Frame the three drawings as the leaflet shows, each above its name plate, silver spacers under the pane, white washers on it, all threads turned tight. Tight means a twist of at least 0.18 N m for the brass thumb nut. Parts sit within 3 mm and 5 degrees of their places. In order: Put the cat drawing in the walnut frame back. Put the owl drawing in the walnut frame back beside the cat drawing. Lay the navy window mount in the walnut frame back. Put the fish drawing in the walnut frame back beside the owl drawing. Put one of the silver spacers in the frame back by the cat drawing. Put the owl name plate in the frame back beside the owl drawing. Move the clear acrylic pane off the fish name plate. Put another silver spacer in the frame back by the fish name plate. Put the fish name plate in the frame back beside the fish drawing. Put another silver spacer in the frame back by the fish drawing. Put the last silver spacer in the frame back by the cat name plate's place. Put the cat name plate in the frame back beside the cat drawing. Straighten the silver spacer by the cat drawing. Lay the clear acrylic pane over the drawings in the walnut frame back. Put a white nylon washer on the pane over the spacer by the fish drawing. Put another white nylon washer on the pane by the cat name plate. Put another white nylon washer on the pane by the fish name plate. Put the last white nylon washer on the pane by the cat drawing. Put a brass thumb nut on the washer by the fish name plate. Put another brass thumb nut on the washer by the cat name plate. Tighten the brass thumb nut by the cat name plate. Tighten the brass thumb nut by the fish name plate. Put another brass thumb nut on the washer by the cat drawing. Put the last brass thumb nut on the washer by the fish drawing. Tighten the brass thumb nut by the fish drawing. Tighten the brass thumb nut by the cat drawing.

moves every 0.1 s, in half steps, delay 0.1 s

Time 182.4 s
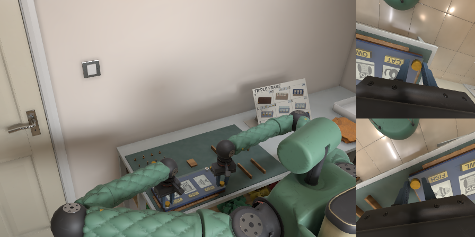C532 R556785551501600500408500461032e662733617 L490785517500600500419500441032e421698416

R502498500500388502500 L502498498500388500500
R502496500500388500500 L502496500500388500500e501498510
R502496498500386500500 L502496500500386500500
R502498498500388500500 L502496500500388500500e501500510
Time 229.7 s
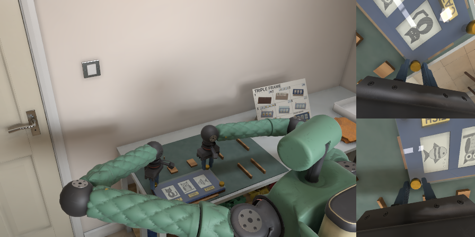C532 R540786582500600500418500442032e661741615 L473786548500600499470499405032e422695439

R502496498500382500500 L502496498500384502500
R502496500500382500500 L504496501500382500500e502496514
R502498500500384500500 L502496500500384500500
R502498498500384500500e498484502 L502496498500386500500e504498515
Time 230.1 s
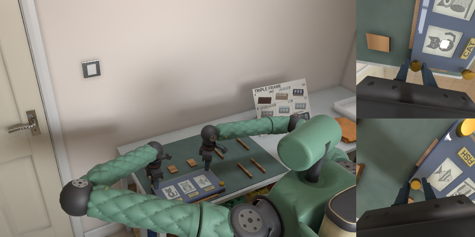C532 R540786582500600500489500401032e661738616 L473786548500600500551500414032e422695439

R502498498500384502500 L502498498500384500500
R502496498500382500500 L502496498500382500500e501502510
R502498500500384500500 L502498498500384500500
R502496500500382500500 L502496498500382502500e502498514
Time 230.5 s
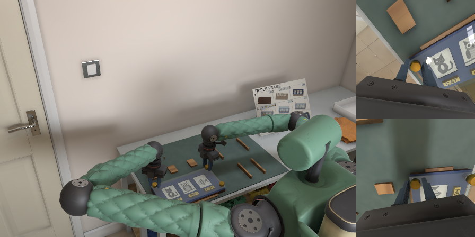C532 R540786582500600501566500425032e661734616 L473786548500600500598500479032e422695439

R502498500500382500500 L502498498500384502500
R502496498500382500500 L502494500500384500500e502496512
R502496498500384500500 L502498498500384500500
R502496498500382500500 L502496498500384500500e502496512
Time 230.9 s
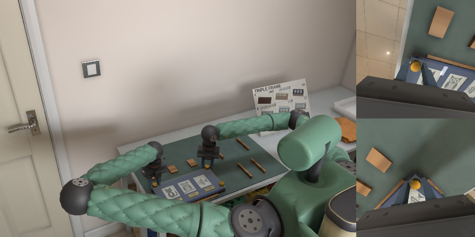C532 R540786582500600500600500499032e661731616 L473786548500600499581500559032e422694439

R502498498500382500500 L502496498500384502500
R502498500500384500500 L502496500500384502500e500498512
R502498500500382500500 L502496500502382502500
R502496500500384500500 L502496500502386500500e502500512
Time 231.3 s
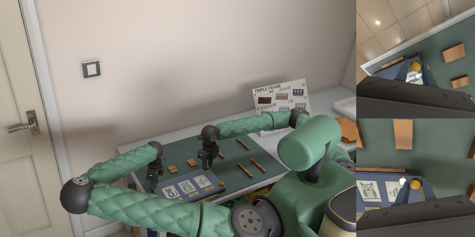C532 R540786582500600500567500574032e662729617 L473786548500600499511501599032e422693439

R502496498500384500500e492486501 L502498498500384500500
R502496498502392500500 L502496498500392500500
R502498498502436500500 L502496498500436500500
R502498498500474500500
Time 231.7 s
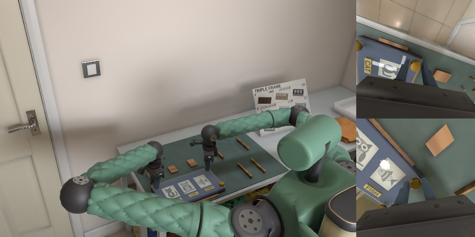C532 R540786582500600500497500600032e661725617 L473786548500600499439501579032e422692439

L502496500500496502500
hold
hold
hold
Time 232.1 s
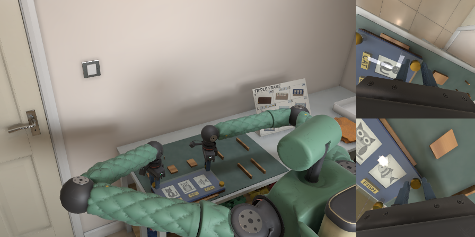C532 R540786582500600500492500600032e661725617 L473786548500600499435500576032e422693440

R502496500500546500486 L502498498500544500485e501500510
R502498500500590500500 L502498498500588498500
R502498498500612500500 L502496498500612498500e501506510
R502498498500616500500 L502496498500616500500
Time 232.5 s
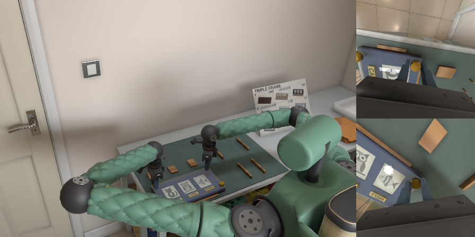C532 R540785582500600500532500595025e661726617 L473786548500600500470501595025e422693439

R502498498500618500500 L502496498500616500500e502504514
R502498498500620500500 L502496500500616500500
R502498498500616500490 L502496500500614500500e500506512
R502498498500616500500 L502496500500616500490
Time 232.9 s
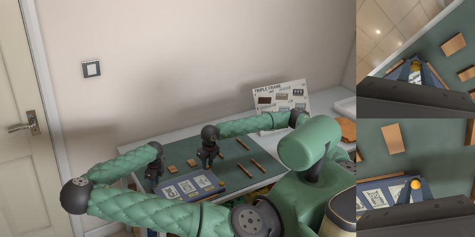C532 R540785582500600500592500539025e661729617 L473786548500600500550501586025e422693439

R502498498500616500500 L502496500500616500500e500504512
R502498498500618500500 L502498498500618500500
R502498498500618500500 L502498498500616500500e501502510
R504500499500618500500 L502498498500614500500
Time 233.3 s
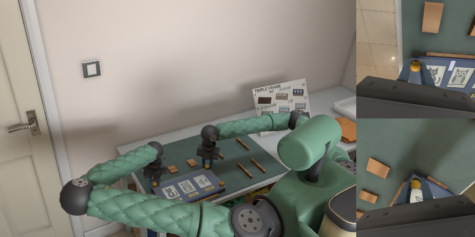C532 R540786582500600500591500458025e661732616 L473786548500600500598500521025e422694439

R504500499500616500500 L502498498498614500500e500504512
R504500499500618500500 L502498498498618500500
R504500499500616500500e496516497 L502498498498616500500e500504512
R504500499500616500500 L502498498498616500500
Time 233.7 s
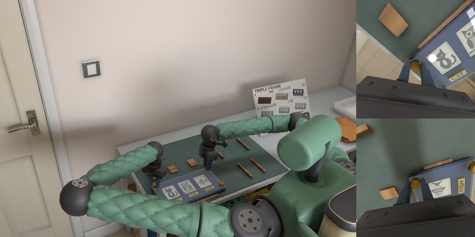C532 R540786582500600500529500404025e661735616 L473786548499600500581500442025e422695439

R504500499500614500500 L502498498498612500500e500502512
R504500499500612500500 L502498498498610500500
R504498499500608500500 L502498498498608500500e500502512
R504498499500608500500 L502496498498610500500
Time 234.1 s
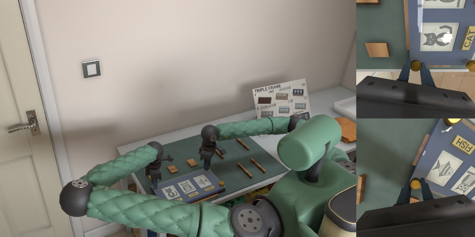C532 R540786582500600500450500413025e661738615 L473786548500600500515500401025e422695439

R504498499500610500500 L502496498498612500500e500502512
R502498498500610500500 L502498498500612500490
R502498500500612500500 L502498498500612500500e501502510
R502498500500606500500 L502498498498606500500
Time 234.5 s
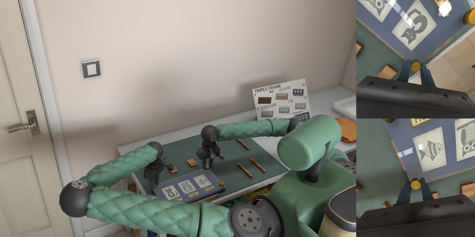C532 R540786582500600500404500474025e661742615 L473786548500600500440500420026e422696438

R504498501500572500500 L502496498498572500500
L502496498
R502498498500506500500
hold
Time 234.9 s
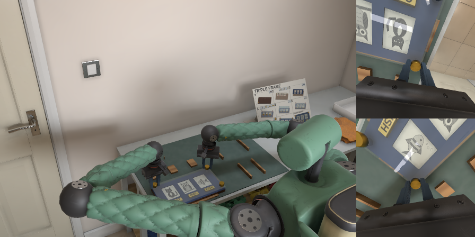C532 R540786582500600500401500514025e661745614 L473787548500600500413500450025e422696438

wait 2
L502496498500530500500
L502496498500560500500e501500510
L502496498500574500500
L502496500500482500500
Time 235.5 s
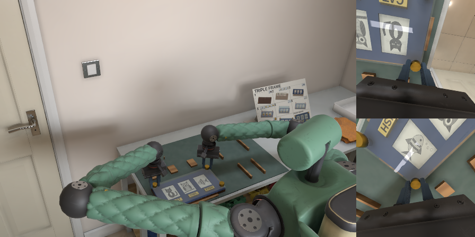C532 R540786582500600500401500515025e661745614 L473787548500600500405500468026e422696438

hold
hold
hold
hold
